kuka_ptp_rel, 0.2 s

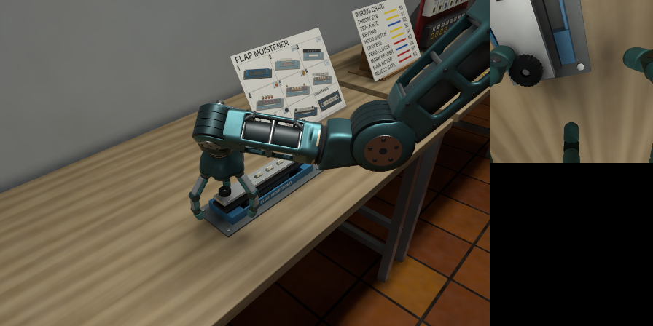R joints -47 28 70 -39 -89 -104, 455 292 77, 1 0 -100, -85 53 -1, 112, tips 0 -67 152, 54 31 153, -55 32 153. Torso joints 815. Base. Camera -81 563 590, 71 -43 -56, -55 -84 -5

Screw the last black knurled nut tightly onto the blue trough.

PTP_REL {A1 -1.17, A2 -2.19, A3 3.90, A4 -0.25, A5 -2.03, A6 -0.19}
GRIP(110.6)
